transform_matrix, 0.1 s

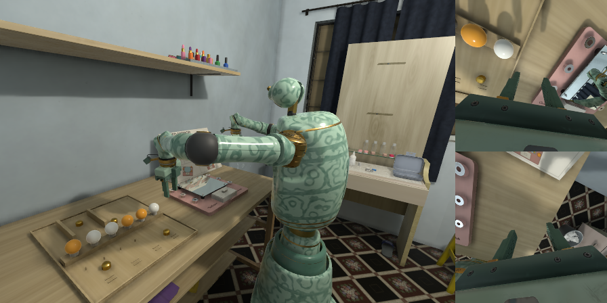R 457 -305 144, 0 -1 -100, 34 -94 1, 62. L 539 289 106, 0 -12 -99, -2 -99 12, 46. Base. Camera 66 972 500, 31 -91 -26, -94 -34 5
right matrix: 0.940 0.341 0.003 0.457 0.341 -0.940 -0.005 -0.305 0.001 0.006 -1.000 0.144; gripper: 0.062
left matrix: 1.000 -0.021 -0.001 0.539 -0.021 -0.993 -0.116 0.289 0.001 0.116 -0.993 0.106; gripper: 0.046
base: 0.000 0.000 0.000

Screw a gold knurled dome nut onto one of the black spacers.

right matrix: 0.940 0.340 0.003 0.457 0.340 -0.940 -0.006 -0.305 0.000 0.007 -1.000 0.144
left matrix: 0.996 0.093 0.006 0.537 0.093 -0.992 -0.090 0.355 -0.002 0.090 -0.996 0.106; gripper: 0.042
